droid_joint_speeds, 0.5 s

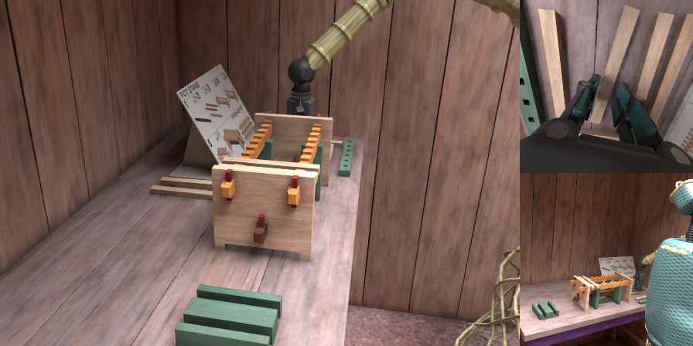R joints 117 52 26 95 -73 -49 -49, 724 -486 58, -1 0 -100, 97 -25 -1, 31. Torso joints 727. Base. Camera 610 1067 621, 14 -91 -40, -99 -16 0

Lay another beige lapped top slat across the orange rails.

[-0.09, -0.03, -0.01, -0.04, 0.00, 0.08, 0.00, 0.72, 0.000, 0.000, 0.000, 0.000]
